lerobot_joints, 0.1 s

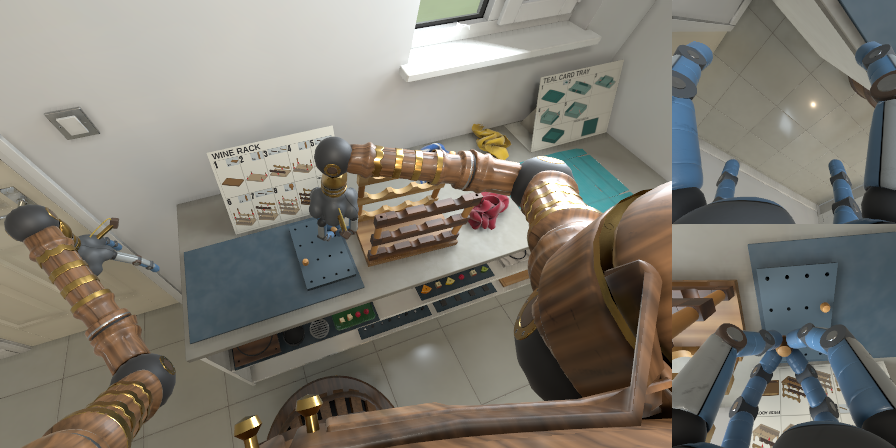R joints 52 64 -100 118 62 -94 26, 556 -159 209, 1 0 -100, 74 67 1, 14, tips 0 -17 177, 17 0 177, 0 17 177, -17 0 177. L joints 17 22 8 91 -3 -113 64, 638 480 124, 0 0 -100, 0 -100 0, 195, tips 0 110 179, 110 0 179, 0 -110 179, -110 0 179. Torso joints 550. Base. Head -18 56. Camera 106 -21 942, 53 -17 -83, -30 -95 0
{"right_j1.pos": 51.7, "right_j2.pos": 64.0, "right_j3.pos": -100.2, "right_j4.pos": 118.3, "right_j5.pos": 61.9, "right_j6.pos": -93.5, "right_j7.pos": 25.9, "right_grip.pos": 7, "right_thumb_x.pos": 0.0, "right_thumb_y.pos": -16.6, "right_thumb_z.pos": 177.4, "right_index_x.pos": 17.2, "right_index_y.pos": 0.3, "right_index_z.pos": 177.5, "right_middle_x.pos": -0.3, "right_middle_y.pos": 17.4, "right_middle_z.pos": 177.3, "right_ring_x.pos": -16.8, "right_ring_y.pos": -0.2, "right_ring_z.pos": 177.3, "left_j1.pos": 17.3, "left_j2.pos": 22.2, "left_j3.pos": 8.1, "left_j4.pos": 90.7, "left_j5.pos": -3.2, "left_j6.pos": -112.6, "left_j7.pos": 64.0, "left_grip.pos": 100, "left_thumb_x.pos": 0.0, "left_thumb_y.pos": 109.8, "left_thumb_z.pos": 178.8, "left_index_x.pos": 109.7, "left_index_y.pos": 0.0, "left_index_z.pos": 178.9, "left_middle_x.pos": 0.0, "left_middle_y.pos": -109.7, "left_middle_z.pos": 178.8, "left_ring_x.pos": -109.8, "left_ring_y.pos": 0.0, "left_ring_z.pos": 178.8, "t1.pos": 550.0, "forward.pos": 0.0, "left.pos": 0.0, "turn_left.pos": 0.0, "pan.pos": -17.6, "tilt.pos": 56.1}

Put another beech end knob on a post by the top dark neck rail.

{"right_j1.pos": 56.0, "right_j2.pos": 67.0, "right_j3.pos": -98.0, "right_j4.pos": 122.2, "right_j5.pos": 66.2, "right_j6.pos": -95.8, "right_j7.pos": 24.5, "right_grip.pos": 0, "right_thumb_x.pos": 0.0, "right_thumb_y.pos": 0.6, "right_thumb_z.pos": 166.7, "right_index_x.pos": -9.3, "right_index_y.pos": -0.7, "right_index_z.pos": 159.8, "right_middle_x.pos": 0.7, "right_middle_y.pos": -9.2, "right_middle_z.pos": 160.5, "right_ring_x.pos": 8.8, "right_ring_y.pos": 0.6, "right_ring_z.pos": 160.6, "left_j1.pos": 17.3, "left_j2.pos": 22.2, "left_j3.pos": 8.0, "left_j4.pos": 90.9, "left_j5.pos": -3.2, "left_j6.pos": -112.7, "left_j7.pos": 64.0, "left_grip.pos": 100, "left_thumb_x.pos": 0.0, "left_thumb_y.pos": 109.8, "left_thumb_z.pos": 178.8, "left_index_x.pos": 109.7, "left_index_y.pos": 0.0, "left_index_z.pos": 178.9, "left_middle_x.pos": 0.0, "left_middle_y.pos": -109.7, "left_middle_z.pos": 178.8, "left_ring_x.pos": -109.8, "left_ring_y.pos": 0.0, "left_ring_z.pos": 178.8, "t1.pos": 548.7, "forward.pos": -0.1, "left.pos": 0.0, "turn_left.pos": 0.0, "pan.pos": -17.6, "tilt.pos": 56.1}
